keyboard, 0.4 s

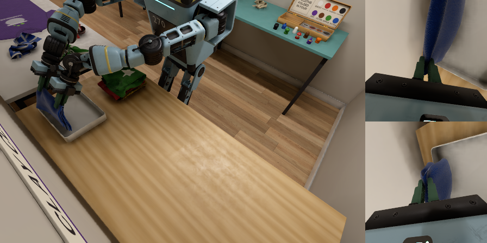R -585 670 681, -41 80 -44, 54 60 59, 9. L -474 669 584, -43 79 -44, 54 61 58, 10. Base. Camera 844, 8 78 62, 100 -10 0

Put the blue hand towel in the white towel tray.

R> a2 f9 s2 x4 L> a2 f10 s2 x4
